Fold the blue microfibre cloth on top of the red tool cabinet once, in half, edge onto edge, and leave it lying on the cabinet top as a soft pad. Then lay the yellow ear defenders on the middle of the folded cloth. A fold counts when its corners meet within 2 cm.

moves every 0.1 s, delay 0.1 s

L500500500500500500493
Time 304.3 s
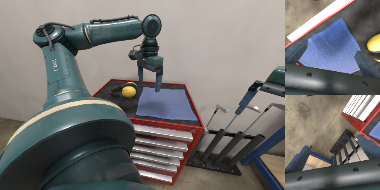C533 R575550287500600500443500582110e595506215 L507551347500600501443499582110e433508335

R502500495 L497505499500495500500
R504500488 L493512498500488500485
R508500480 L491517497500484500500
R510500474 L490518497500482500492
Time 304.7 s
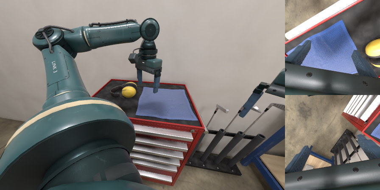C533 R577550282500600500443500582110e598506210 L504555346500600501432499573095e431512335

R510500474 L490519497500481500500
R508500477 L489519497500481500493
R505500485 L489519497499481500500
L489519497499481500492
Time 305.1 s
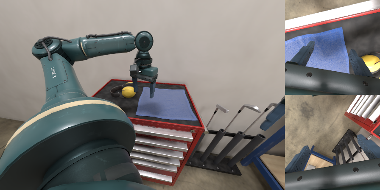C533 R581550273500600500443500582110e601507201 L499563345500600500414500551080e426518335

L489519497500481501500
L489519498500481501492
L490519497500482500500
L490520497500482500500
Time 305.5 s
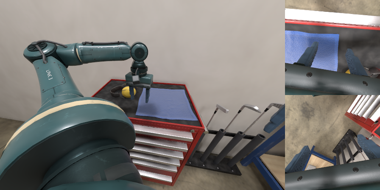C533 R581550273500600500443500582110e601507201 L495571344500600500403500526064e421518331

L491523498500486500500
L492528498500493500500
L494529498500498500500
L497526499
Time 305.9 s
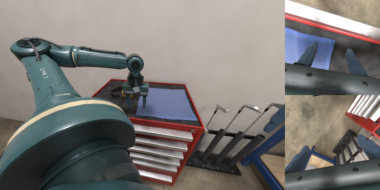C533 R581550273500600500443500582110e601507201 L491584343500600500401500512064e419516328

L499517499
L500507500
hold
L500500500
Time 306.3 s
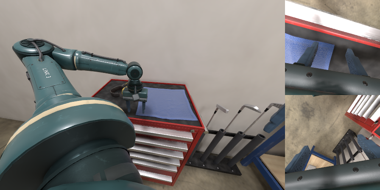C533 R581550273500600500443500582110e601507201 L491587343500600500401500512064e420517329

L500500500500500500465
L500502500
L500504501
L501505502
L501505503
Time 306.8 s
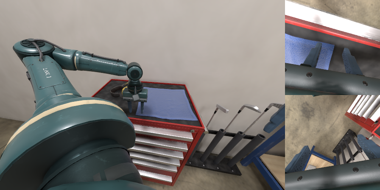C533 R581550273500600500443500582110e601507201 L491588344500600500401500512036e420517329

L501505502
L500505502
L500505502
L500506502
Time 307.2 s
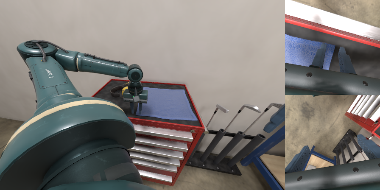C533 R581550273500600500443500582110e601507201 L491590345500600500401500512029e420518330

L500506502
L500505502
L501505502
L501506502
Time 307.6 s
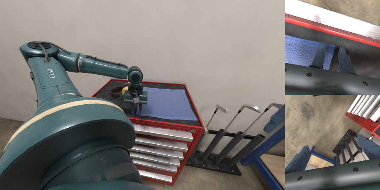C533 R581550273500600500443500582110e601507201 L491592346500600500401500512029e421519331

L500506502
L500505502
L500500500
L500500501
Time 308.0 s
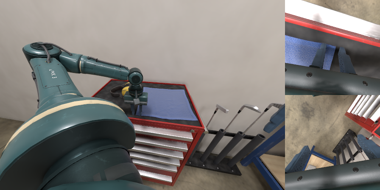C533 R581550273500600500443500582110e601507202 L492594346501600500401501512029e421519332

hold
hold
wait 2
L500502501
L500503501500500500490
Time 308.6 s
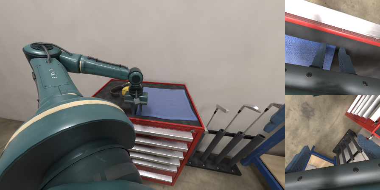C533 R581550273500600500443500582110e601507201 L492593346500600500401500512029e421519332

L501503501
L502503500500500501485
L502503500
L502503500500500501494
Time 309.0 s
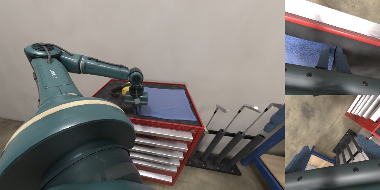C533 R581550273500600500443500582110e601507201 L493593346500600500401500513010e422521333

L503503500500500500495
L502503499
L502503499
hold
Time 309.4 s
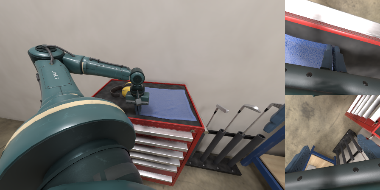C533 R581550273500600500443500582110e601507201 L494593346501600501401500513004e422521333

hold
hold
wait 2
L503492500500500502500
L506482499501500504500
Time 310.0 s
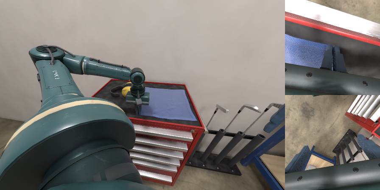C533 R581550273500600500443500582110e601507201 L494592346499600501401499513004e423522334

L508481499501501504490
L506485499501501503500
L505487499501500503500
L506487499502500503500
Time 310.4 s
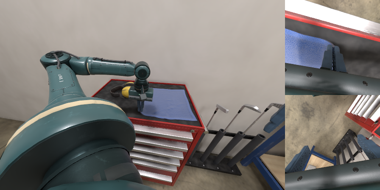C533 R581550273500600500443500582110e601507201 L497585346495600502401494513004e426528338

L507488499501501502500e513535515
L506488500501501502500
L505489500501500502500e526565517
L505492499501500502500e523538512
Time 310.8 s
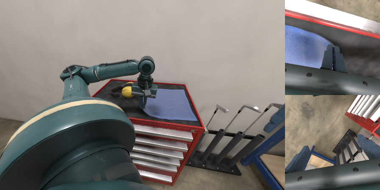C533 R581550273500600500443500582110e601507201 L500580345492600504401491514004e433548345

L506493499502501502500e516506508
L506493499502501502500e510492506
Re500499501 L506494499501501502500e509490505
Re500499500 L506493499501501502500e508488504
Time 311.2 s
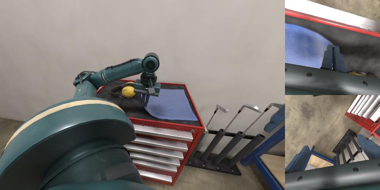C533 R581550273500600500443500582110e601507201 L502577345489599506402488515004e438549348

Re500500499 L506493499e507488504
Re500500500 L505493499501500502500e507487503
Re500500500 L505493500501500502500e507488503
L505493500501501502500e508489502
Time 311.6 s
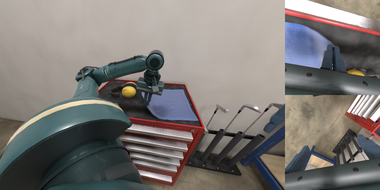C533 R581550273500600500443500582110e601507201 L504575344487599506402486515004e441543349

Re500500500 L506492499501501502500e509488503
L513488498502501504500e519481506
L522482497503501505500e530471507
L529480496503501506500e539466506
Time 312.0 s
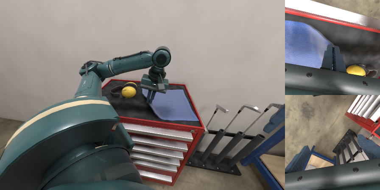C533 R581550273500600500443500582110e601507201 L510570343482598508403481516004e449536351

L534481494504501507500e545464503
L538484493504502508500e550465500
L540489493504502507500e552473497
L542495493504502507500e555480494
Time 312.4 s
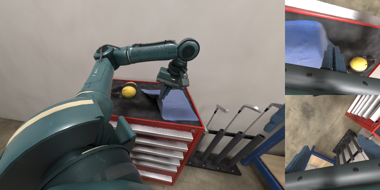C533 R581550273500600500443500582110e601507201 L525563341472595514406470517003e470521351

L542502492503502507500
L541507492503502507500
L539512493503502507500
L534514494503502506500
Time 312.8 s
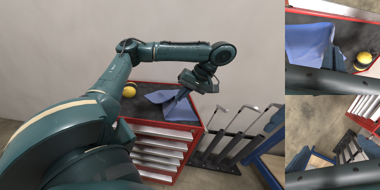C533 R581550273500600500443500582110e601507201 L543565338462591519410459517003e492518347

L526512496503502505500
L516508498
hold
L501501499500500500500
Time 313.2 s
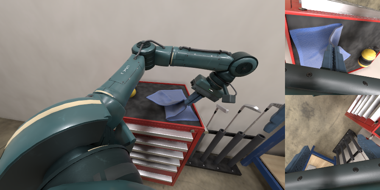C533 R581550273500600500443500582110e601507201 L550569337459588522413455518003e502519344

hold
hold
hold
hold
L507504501501500503500e511498494
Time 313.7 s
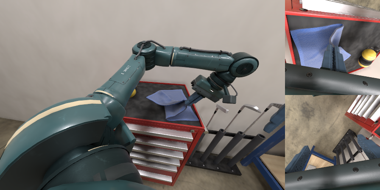C533 R581550273500600500443500582110e601507201 L550569336459588522413455518003e502519344

L514508500502500507500e523497487
L519511499502500509500e531499482
L520513499502500509500e531501480
L518516499502501510500e534503477
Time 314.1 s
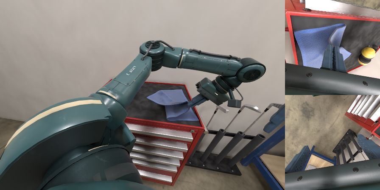C533 R581550273500600500443500582110e601507201 L556572336450584523417446516003e513519337

L516518498503501511500e534505475
L513520498503501511500e532509475
L511521498503500510500e527512477
L507519498502500507500e520512483
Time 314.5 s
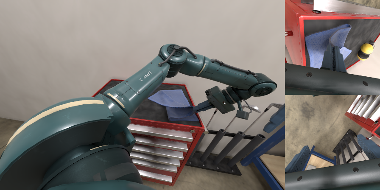C533 R581550273500600500443500582110e601507201 L563581336437573527428432514003e526523327

L505515498501500504517
L503509499500500502500
hold
hold
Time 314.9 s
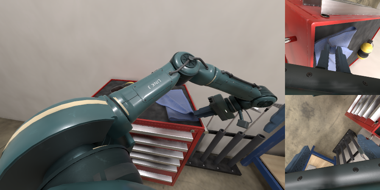C533 R581550273500600500443500582110e601507201 L565585335434570527431429514020e530526324

L501499500
L509495497e507497489
L516488493e514493478
L516474494e513482472
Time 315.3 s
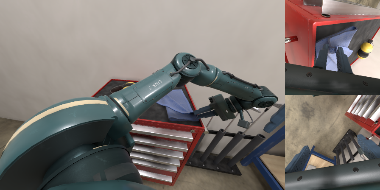C533 R581550273500600500443500582110e601507201 L568583334434570527431429514020e533525319

L508464499501500500503e505473475
L493469510503496497500e491470494
L480481520505493493506
L473493527507490491500e468478529
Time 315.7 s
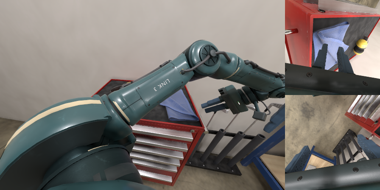C533 R581550273500600500443500582110e601507201 L566572337436572527427432508029e530513317

L472497527508488489505e465483531
L473499526509487489500
L473500526509488489506
L473500527508488489500e463492525
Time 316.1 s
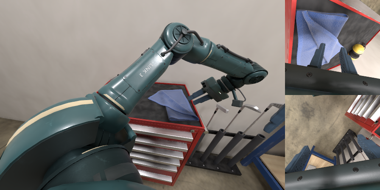C533 R581550273500600500443500582110e601507201 L555571348443578525418445486040e515506328

L473500527508488489505e461499528
L473500527509488489500e460502526
L473500526509488489505e460504524
L473499527508488489500e460503520
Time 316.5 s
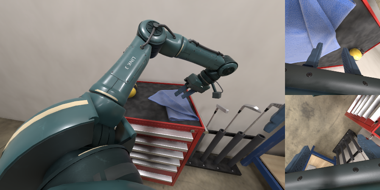C533 R581550273500600500443500582110e601507201 L545571358450583526415459468049e498506339

L474499527508488489505e461505517
L473500527509488489500e461508515
L473500527509488489505e460513515
L473500527508488489500e461512512
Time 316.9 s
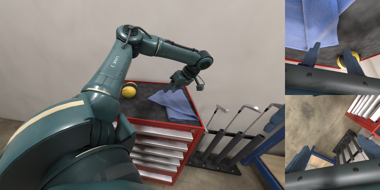C533 R581550273500600500443500582110e601507201 L533571369459587528417478448059e481510346

L473501527508488489504e462514510
L473505525508489491500e464518509
L473512523507491492500e465523508
L474523517504495495500e471525507
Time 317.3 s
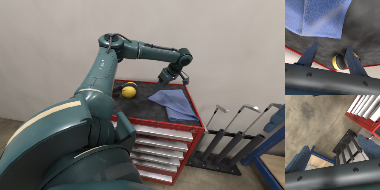C533 R581550273500600500443500582110e601507201 L522573380467589532426496433064e466517350

L478532510e477528506
L484530504e487523505
L491521501
L496510500
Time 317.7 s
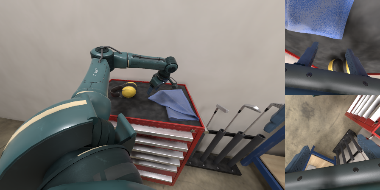C533 R581550273500600500443500582110e601507201 L514584384469589533428500431064e458526352

hold
hold
hold
hold
L500500500500500500465
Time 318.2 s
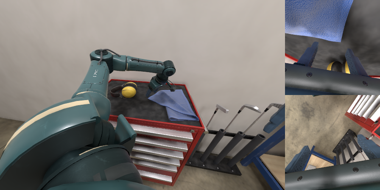C533 R581550273500600500443500582110e601507201 L513586384469589533428500431064e458527352

L499501500
L498503500
L497504499
L497504499
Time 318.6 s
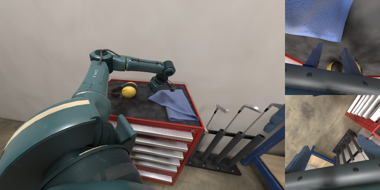C533 R581550273500600500443500582110e601507201 L512587384469589533428500431035e457527352

L497504499e497507501
L497505500e497508501
L497505500e498507501
L498504500
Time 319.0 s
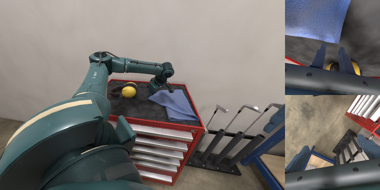C533 R581550273500600500443500582110e601507201 L511589384469589533428500431029e456530352

L497504499
L497503499
L497504500
L497504500
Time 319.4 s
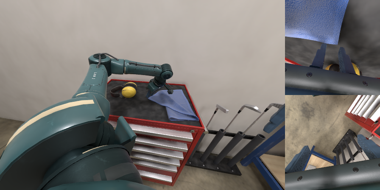C533 R581550273500600500443500582110e601507201 L510590384469589533428500431029e455531352

L498505500
L499505500
L500506500
L500506500
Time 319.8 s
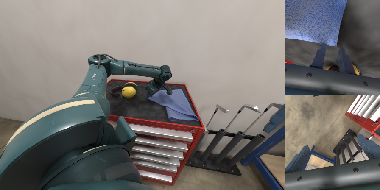C533 R581550273500600500443500582110e601507201 L509593384469589533428500431029e455532352

L501506499
L500506499
L500507500
L500500500
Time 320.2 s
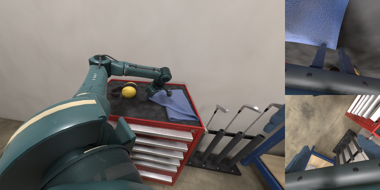C533 R581550273500600500443500582110e601507201 L509594384469589534428501431029e455532353

hold
hold
hold
hold
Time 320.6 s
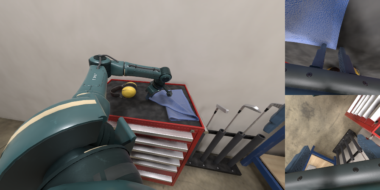C533 R581550273500600500443500582110e601507201 L509594384469589533428500431029e455532352

hold
L500502500
L500503500499500500491
L501503501
L502503502499500500482
L501503502
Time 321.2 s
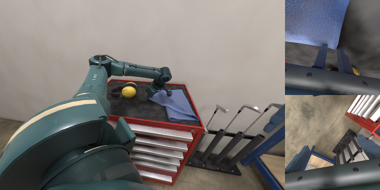C533 R581550273500600500443500582110e601507201 L510594384469589533428500431011e455532353

L501503502500500501494
L502503503500500501495
L502503503
hold
